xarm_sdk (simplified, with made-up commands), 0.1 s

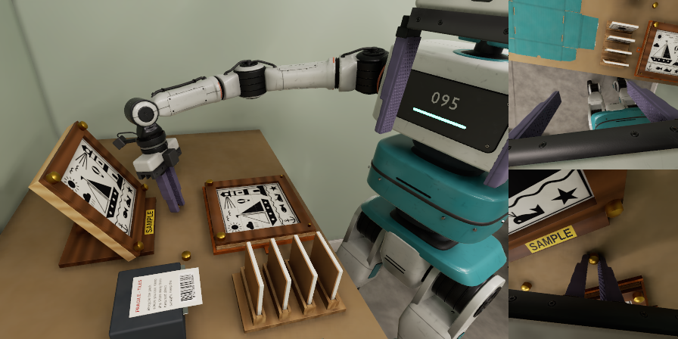R 541 -371 877, -17 18 -97, -73 -68 0, 19. L 358 105 1237, 0 0 -100, 0 -100 0, 128. Base. Camera 708 259 1391, -46 -71 -53, -85 52 5
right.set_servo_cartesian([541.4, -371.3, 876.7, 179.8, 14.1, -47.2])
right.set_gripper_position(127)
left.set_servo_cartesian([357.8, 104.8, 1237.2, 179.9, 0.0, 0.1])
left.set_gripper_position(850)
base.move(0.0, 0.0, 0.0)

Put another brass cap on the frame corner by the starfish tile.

right.set_servo_cartesian([541.4, -371.3, 882.2, 179.8, 14.0, -47.2])
right.set_gripper_position(0)
